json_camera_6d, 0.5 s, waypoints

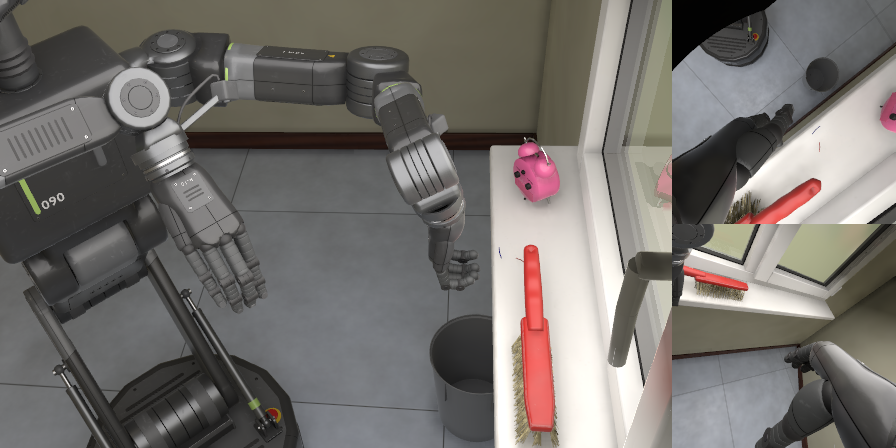R -128 49 910, 10 70 70, 61 52 -60, 96, tips 15 -12 123, 21 106 124, 4 106 125, -13 107 122, -28 104 102. L 224 40 1054, 87 36 34, 48 -45 -75, 0, tips 64 -95 79, 23 -81 105, 5 -84 111, -14 -79 106, -31 -69 91. Camera 867, -10 -70 -70
{"right": {"position": [-0.128, 0.049, 0.910], "rotation": [0.790, -0.486, 0.375, 0.606, 0.519, -0.603], "gripper": 0.096, "thumb": [0.015, -0.012, 0.123], "index": [0.021, 0.106, 0.124], "middle": [0.004, 0.106, 0.125], "ring": [-0.013, 0.107, 0.122], "little": [-0.028, 0.104, 0.102]}, "left": {"position": [0.224, 0.040, 1.054], "rotation": [0.119, -0.813, 0.570, 0.483, -0.454, -0.749], "gripper": 0.000, "thumb": [0.064, -0.095, 0.079], "index": [0.023, -0.081, 0.105], "middle": [0.005, -0.084, 0.111], "ring": [-0.014, -0.079, 0.106], "little": [-0.031, -0.069, 0.091]}}

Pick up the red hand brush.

{"right": {"position": [-0.128, 0.050, 0.910], "rotation": [0.790, -0.486, 0.374, 0.605, 0.519, -0.604], "gripper": 0.096, "thumb": [0.015, -0.012, 0.123], "index": [0.021, 0.106, 0.124], "middle": [0.004, 0.106, 0.125], "ring": [-0.013, 0.107, 0.122], "little": [-0.028, 0.104, 0.102]}, "left": {"position": [0.293, 0.051, 1.063], "rotation": [0.119, -0.813, 0.570, 0.483, -0.454, -0.749], "gripper": 0.000, "thumb": [0.064, -0.095, 0.079], "index": [0.023, -0.081, 0.105], "middle": [0.005, -0.085, 0.111], "ring": [-0.014, -0.079, 0.106], "little": [-0.031, -0.069, 0.091]}}
